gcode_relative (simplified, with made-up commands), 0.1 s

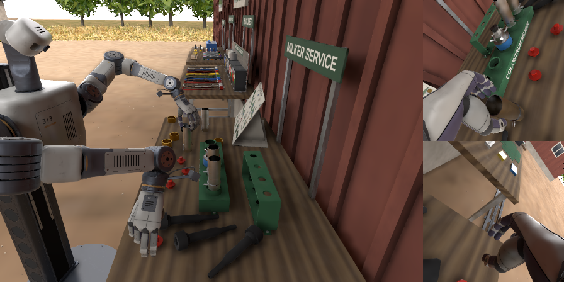R 540 -217 100, -11 -2 -99, 19 -98 0, 36, tips 15 21 125, 24 72 126, 6 72 125, -10 40 66, -22 39 59. L 410 483 140, 0 0 -100, -90 44 0, 57, tips 15 -11 124, 21 -83 126, 4 -83 125, -12 -84 122, -28 -85 109. Base. Camera 797 -680 641, -20 88 -43, 97 22 1

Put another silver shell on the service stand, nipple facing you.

T1 G91 G1 X0.0 Y0.0 Z0.0 A0.0 B0.0 C0.0 S36.2
T2 G91 G1 X-0.2 Y0.2 Z-4.1 A0.0 B0.0 C0.0 S56.5
